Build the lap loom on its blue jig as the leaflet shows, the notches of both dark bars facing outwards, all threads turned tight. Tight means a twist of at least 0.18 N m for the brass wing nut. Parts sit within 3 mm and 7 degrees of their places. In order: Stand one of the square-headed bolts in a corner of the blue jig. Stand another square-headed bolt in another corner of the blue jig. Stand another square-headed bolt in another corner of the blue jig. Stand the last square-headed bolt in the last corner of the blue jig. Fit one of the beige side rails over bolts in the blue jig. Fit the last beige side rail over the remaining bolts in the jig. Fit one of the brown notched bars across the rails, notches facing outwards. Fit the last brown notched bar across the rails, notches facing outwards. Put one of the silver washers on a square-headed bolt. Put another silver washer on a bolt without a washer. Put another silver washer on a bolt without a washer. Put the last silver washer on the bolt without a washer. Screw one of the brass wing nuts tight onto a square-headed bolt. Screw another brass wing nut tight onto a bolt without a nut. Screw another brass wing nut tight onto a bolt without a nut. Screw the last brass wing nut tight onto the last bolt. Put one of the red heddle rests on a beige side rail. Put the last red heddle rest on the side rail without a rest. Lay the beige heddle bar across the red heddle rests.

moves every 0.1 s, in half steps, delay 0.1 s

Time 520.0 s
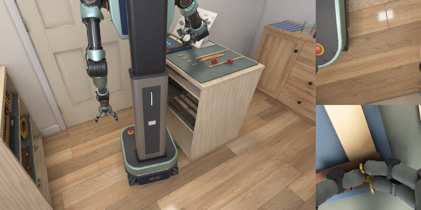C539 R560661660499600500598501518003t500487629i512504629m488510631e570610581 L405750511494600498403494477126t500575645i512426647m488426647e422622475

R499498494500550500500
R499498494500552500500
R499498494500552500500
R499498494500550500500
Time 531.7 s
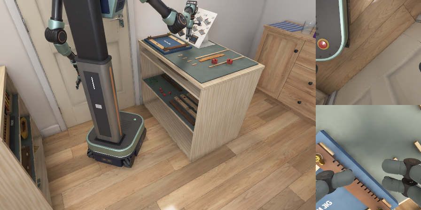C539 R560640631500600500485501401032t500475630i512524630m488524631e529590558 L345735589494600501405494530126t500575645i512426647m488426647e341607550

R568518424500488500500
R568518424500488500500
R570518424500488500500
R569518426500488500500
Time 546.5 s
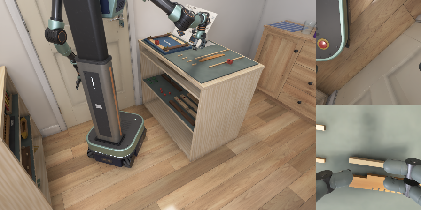C539 R579652608499600500574500568034t500474629i512525630m488525630e536580542 L345735589494600501405494530126t500575645i512426647m488426647e341607550

R552496462500496498500
R528496479
hold
hold
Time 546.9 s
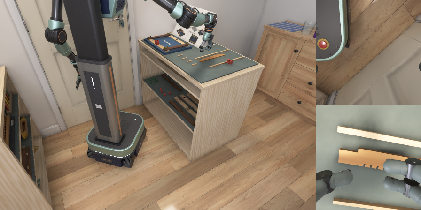C539 R588652601500600500572500569034t500474629i512525630m488525630e539576541 L345735589494600501405494530126t500575645i512426647m488426647e341607550

hold
hold
R498498498500498500500
R496498500
R496498500500500500500
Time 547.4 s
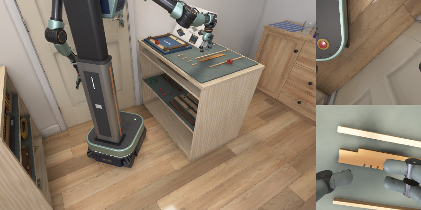C539 R588652601500600500572500570034t500474629i512525630m488525630e539576541 L345735589494600501405494530126t500575645i512426647m488426647e341607550

hold
hold
B500499500
B499492500
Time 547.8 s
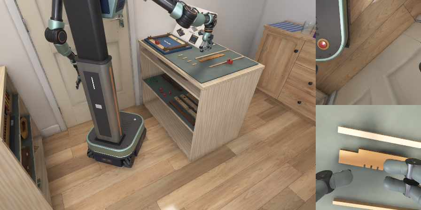C539 R588652601500600500572500570034t500474629i512525630m488525630e539576541 L345735589494600501405494530126t500575645i512426647m488426647e341607550

B497480501
B494465502
B492451502
B491442502
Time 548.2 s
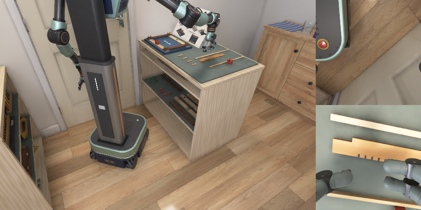C539 R595651599501600500571500570034t500474629i512525630m488525630e545576539 L353735585495600501405495529126t500575645i512426647m488426647e347607547

B490436503
R500500500 B490437503
B491442503
B492450502
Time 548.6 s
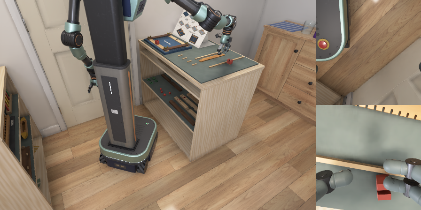C539 R621653588500600500571500570034t500474629i512525630m488525630e569576529 L377734573494600501404493528126t500575645i512426647m488426647e370607536

B494460502
B496475501
hold
hold
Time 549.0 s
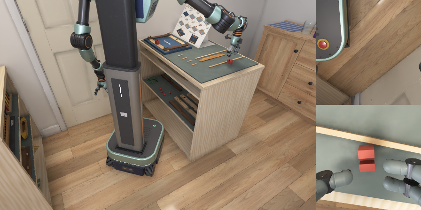C539 R634653583500600500571500571034t500474629i512525630m488525630e585576523 L391734567494600501404493528126t500575645i512426647m488426647e386607529

hold
hold
hold
hold
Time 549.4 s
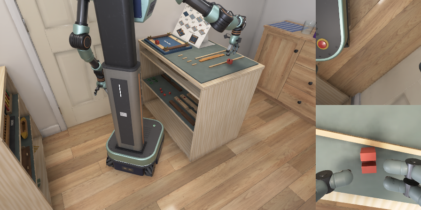C539 R632652584500600500571500571034t500474629i512525630m488525630e585576523 L389735568494600501404494528126t500575645i512426647m488426647e386607529

hold
hold
hold
R496512498
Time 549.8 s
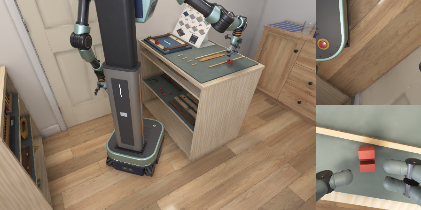C539 R633652584500600500571500571034t500474629i512525630m488525630e585576523 L390735567494600501404494528126t500575645i512426647m488426647e386607529

R498532496
R498544496
R498540498
R498534498
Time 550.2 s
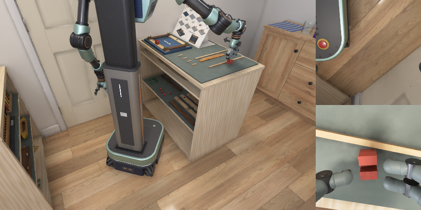C539 R633659583500600500571500571034t500474629i512525630m488525630e583579525 L390735568494600501404494528126t500575645i512426647m488426647e386607529

R498526498
R498514498
hold
hold
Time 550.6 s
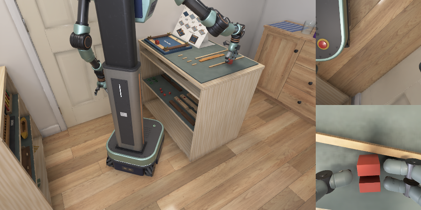C539 R633664583500600500571500571034t500474629i512525630m488525630e581583527 L390735568494600501404494528126t500575645i512426647m488426647e386607529

R498496500
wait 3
R498496500
hold
hold
R498496498
hold
R500498498t500507500i500495500m500495500
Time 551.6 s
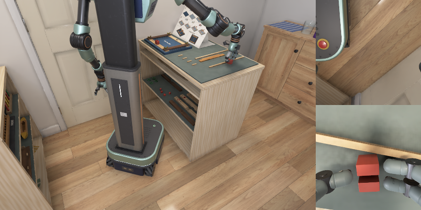C539 R633664583500600500571500571034t500474629i512525630m488525630e581583527 L390735568494600501404494528126t500575645i512426647m488426647e386607529

R500500498500498500500
R500500498i500495500m500495500
Ri500495500m500495500
Ri500495500m500495500
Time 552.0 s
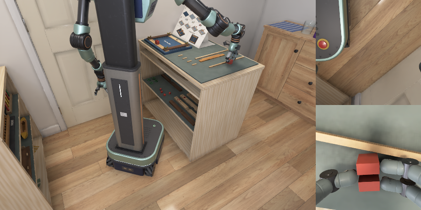C539 R633664583500600500570500571023t500480629i512520630m488520630e581583527 L390735568494600501404494528126t500575645i512426647m488426647e386607529

Rt500497500i500495500m500495500
R498494498t500499499i500500499m500500499
R498490500t500503498i500499499m500499499
R498486500t500508496i500497498m500497498
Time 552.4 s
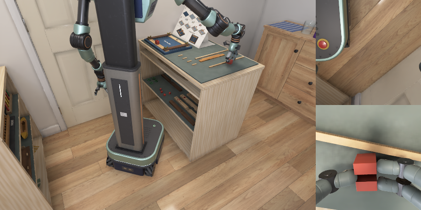C539 R633664583500600500570500571021t500478629i512516631m488517631e581583527 L390735568494600501404494528126t500575645i512426647m488426647e386607529

R496482500
R496478498t500507498i500494498m500494498
R496474498
R498478498
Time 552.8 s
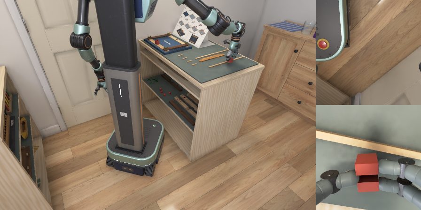C539 R633661583500600500570500571019t500481628i512517630m488517630e582581526 L390735568494600501404494528126t500575645i512426647m488426647e386607529

Rt500507497i500494498m500494498
hold
R498498500
hold
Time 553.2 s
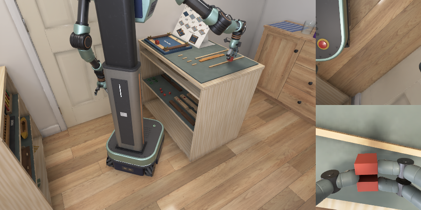C539 R633658583500600500570500571018t500481629i512516630m488517630e583580524 L390735568494600501404494528126t500575645i512426647m488426647e386607529

R498484500
R496458500
R483442512500502500500
R461444534500504500500
R440460557498508500500
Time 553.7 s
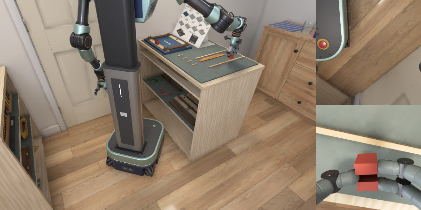C539 R632652584500600500570500571018t500481629i512516630m488517630e585576522 L390735568494600501404494528126t500575645i512426647m488426647e386607529

R427480570498508500500
R422494575500510502500
R422498575500510502500
R423498573500510502500
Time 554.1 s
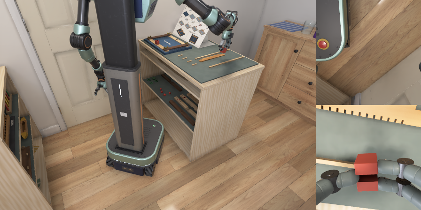C539 R619647597500600499574501567018t500481629i512516630m488516630e581582527 L390735568494600501404494528126t500575645i512426647m488426647e386607529

R423496573500508502500
R423498573498510502500
R421498573498510500500
R421498573500510500500
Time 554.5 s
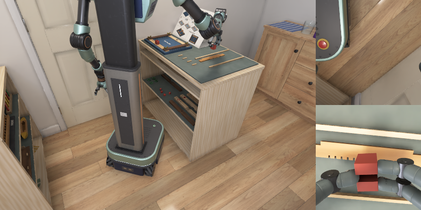C539 R603647612498600499579502562018t500481629i512516630m488517630e572592540 L390735568494600501404494528126t500575645i512426647m488426647e386607529

R423496573500508500500
R423498573500508502500
R421498573500510502500
R423498573500510500500
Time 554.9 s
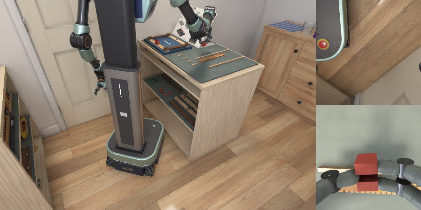C539 R588647628497600499582503556018t500481629i512516630m488517630e560598555 L390735568494600501404494528126t500575645i512426647m488426647e386607529

R429498568498508500500
R434498561500508500500
R445496550500506500500
R461496534500504500500
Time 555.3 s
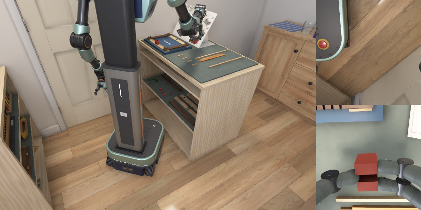C539 R573647642497600498586504551018t500481629i512516630m488516630e548599569 L390735568494600501404494528126t500575645i512426647m488426647e386607529

hold
R496500500
hold
hold
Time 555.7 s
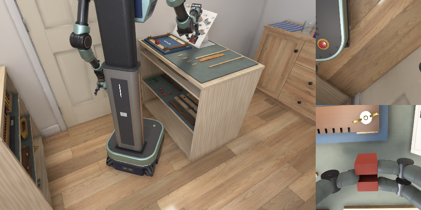C539 R568647647497600498587504549018t500481629i512516630m488516630e544598574 L390735568494600501404494528126t500575645i512426647m488426647e386607529

hold
hold
R502498498
R502498496
hold
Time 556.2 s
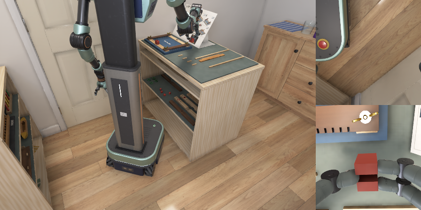C539 R569647647497600498587504549018t500481629i512516630m488516630e544598574 L390735568494600501404494528126t500575645i512426647m488426647e386607529

hold
hold
B502502500
B510510500
B520520500
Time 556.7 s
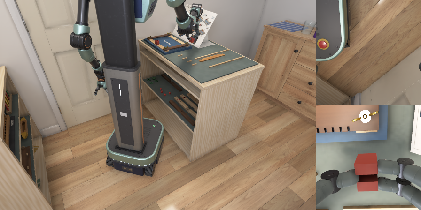C539 R569647647496600498587504550018t500481629i512516630m488516630e544598574 L390735568494600501404494528126t500575645i512426647m488426647e386607529

B531531500
B538538500
B544544499
B545546499
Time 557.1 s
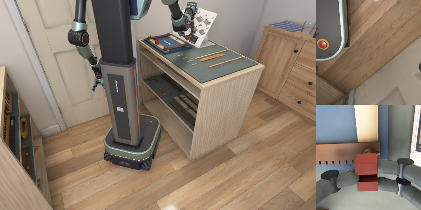C539 R559647662496600498587504550018t500481629i512516630m488516630e536598587 L380735584494600501404494528126t500575645i512426647m488426647e378607542

B543543499
B539539500
B532532500
B522523500
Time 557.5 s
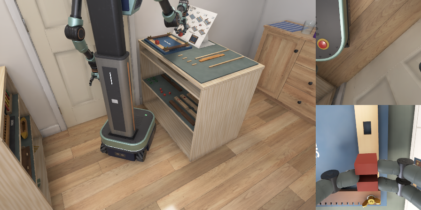C539 R547647684497600498587504549018t500481629i512516630m488516630e524598608 L368735605494600501404494528126t500575645i512426647m488426647e366607564

B512512500
R503498492t500508496
hold
hold
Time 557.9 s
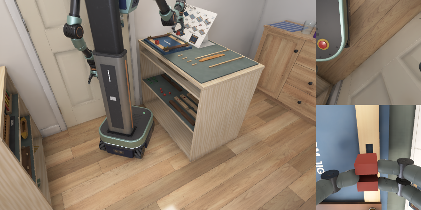C539 R543647689497600498587504549018t500481629i512516630m488517630e519599616 L364735611494600501404494528126t500575645i512426647m488426647e361607571

hold
hold
hold
hold
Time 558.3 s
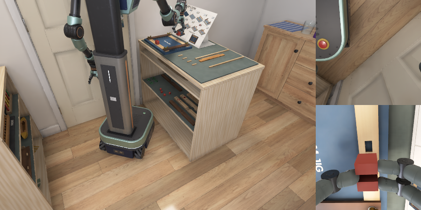C539 R544647689496600498587504549018t500481629i512516630m488517630e519598616 L365735610494600501404494528126t500575645i512426647m488426647e361607571

hold
hold
hold
R495520507502500500500
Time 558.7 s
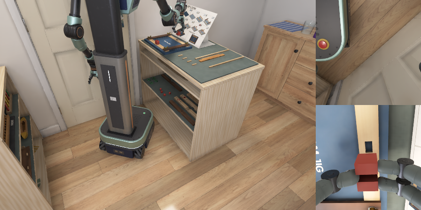C539 R544647689496600498587504549018t500481629i512516630m488517630e519598616 L365735610494600501404494528126t500575645i512426647m488426647e361607571

R489540513
R489546513504498500500
R493536509
R496520502
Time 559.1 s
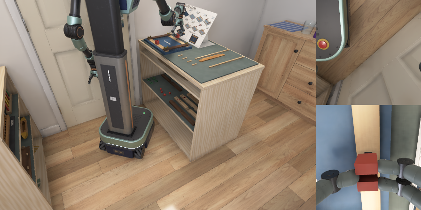C539 R542655691497600500587503550018t500481629i512516630m488517630e517598617 L365735610494600501404494528126t500575645i512426647m488426647e361607571

R496506500
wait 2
R500498498
R502500498
R502502496
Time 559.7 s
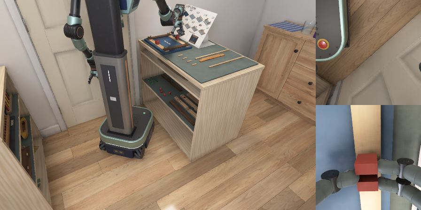C539 R542657692497600500586503550018t500481629i512516630m488517630e517599617 L365735610494600501404494528126t500575645i512426647m488426647e361607571

R502502496
R500502496
hold
R500502496
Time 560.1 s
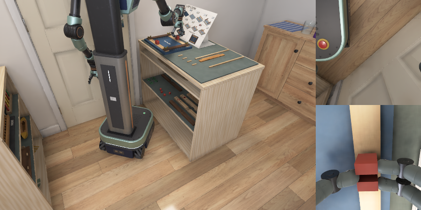C539 R542658691497600500586503550018t500481629i512516630m488517630e517599617 L365735610494600501404494528126t500575645i512426647m488426647e361607571

hold
R500502498
R500500498
R500502498
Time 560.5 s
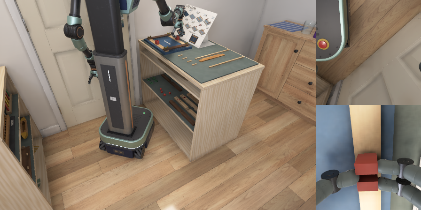C539 R542658691497600500586503550018t500481629i512516630m488517630e517599616 L365735610494600501404494528126t500575645i512426647m488426647e361607571

R500502498
R500504498
R498504498
R498504498
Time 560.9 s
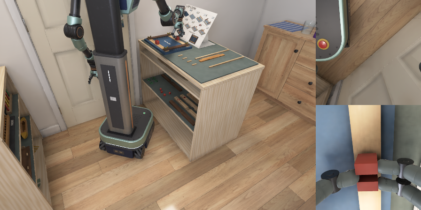C539 R542659691497600500586503550018t500481629i512516630m488517630e517599616 L365735610494600501404494528126t500575645i512426647m488426647e361607571

hold
R500500498
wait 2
Rt500504498i500497499m500497499
Rt500501500i500499500m500499500
Rt500498500i500501500m500501500
Rt500497500i500503500m500503500
Rt500496500i500504500m500504500
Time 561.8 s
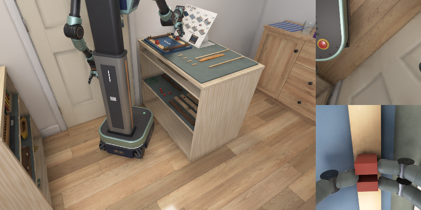C539 R542659691497600500586503550021t500480629i512517631m488518631e517599617 L365735610494600501404494528126t500575645i512426647m488426647e361607571

hold
Ri500503500m500503500
hold
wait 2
R500494498
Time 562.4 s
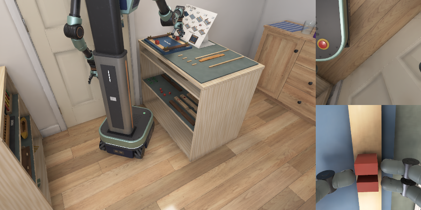C539 R542660691497600500586503550028t500476629i512522631m488522631e517599616 L365735610494600501404494528126t500575645i512426647m488426647e361607571

R500486498
R500474498
R498464498
R498462498
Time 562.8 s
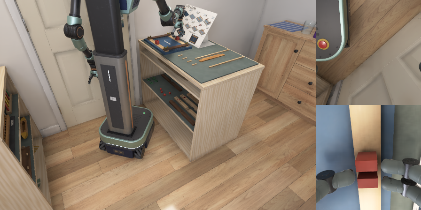C539 R542657691497600500586503550029t500476629i512522631m488522631e517599616 L365735610494600501404494528126t500575645i512426647m488426647e361607571

R500470500
R500480500500500502500
hold
R500496498
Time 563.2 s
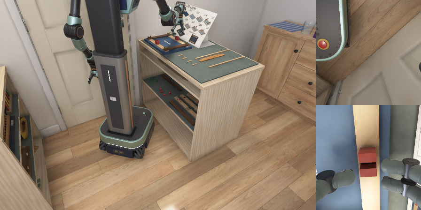C539 R542652691496600500586503550029t500476629i512522631m488522631e518598616 L365735610494600501404494528126t500575645i512426647m488426647e361607571

hold
hold
R500494498 L500494498
R500480498e500482500 L500482498e500482500
R500462498e500464500 L500464498e500466502
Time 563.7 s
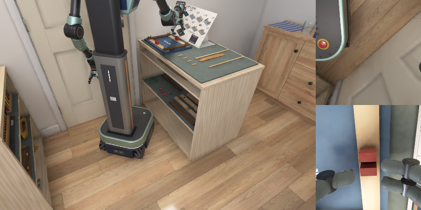C539 R542651691496600500586504550029t500476629i512522631m488522631e518598616 L365734610494600501404494528126t500575645i512426647m488426647e361607571

R500448498e500452500 L500450500e500452500
R498444498e500454500 L500446500e497450494
R498446498e500456500 L498448500e497452494
R500456498e498458500 L498458500e500458502
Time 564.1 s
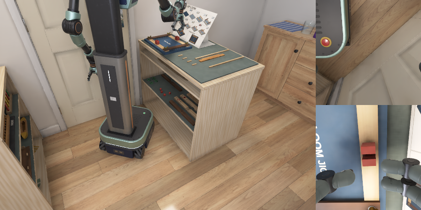C539 R542642691496600500586503550029t500476629i512522631m488522631e518590616 L365725610494600501404494528126t500575645i512426647m488426647e361598570

R500474498e498462500 L500474500e503468512
hold
hold
hold
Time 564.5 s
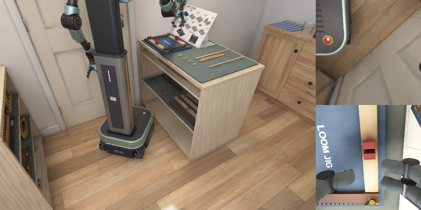C539 R542636691496600500586503550029t500476629i512522631m488522631e518583616 L365720610494600501404494528126t500575645i512426647m488426647e361592572

hold
hold
R516500476500488498500t500493500i500508500m500508500
R535506452502476498500
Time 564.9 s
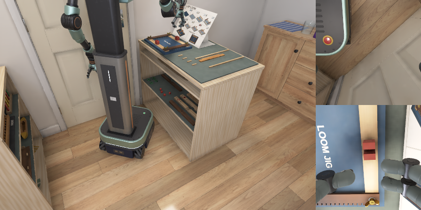C539 R542636691496600500586503551029t500476629i512522631m488522631e518583616 L365720610494600501404494528126t500575645i512426647m488426647e361592571

R555512428502462500500t500494500
R563512417502456500500
R567514410502454500500
R569516408502452500500
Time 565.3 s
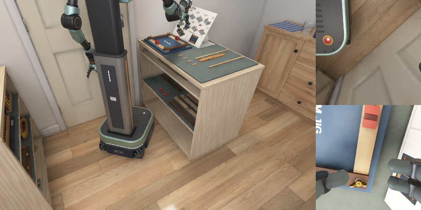C539 R554639676497600500570502572043t500469629i512530631m488530631e525586604 L365720610494600501404494528126t500575645i512426647m488426647e361592571

R569516408502450498500
R567514410502450498500
R567514410500452498500
R567514410500452500500
